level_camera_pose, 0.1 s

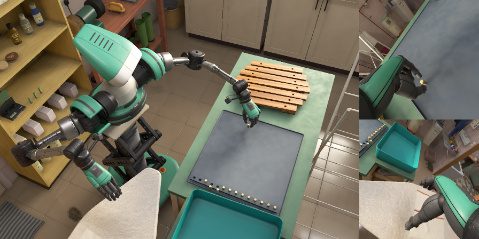R -358 1178 635, 0 100 0, 80 0 -61, 96, tips 15 -12 123, 21 106 124, 4 106 125, -12 107 122, -28 104 102. L 290 1410 1112, 0 100 -1, -59 0 81, 11, tips 15 -29 124, 15 -65 126, 6 -43 74, -9 -40 66, -21 -39 59. Base. Camera 1449, -5 77 63, 100 6 0
R411794409500600500580500439096t500500500i500500500m500500500r500500500l500500500 L573853528500600499441500581011t500500500i500500500m500500500r500500500l500500500 B500500500

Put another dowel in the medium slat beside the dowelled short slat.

L573854528500600499441501581011m500500499l499500499
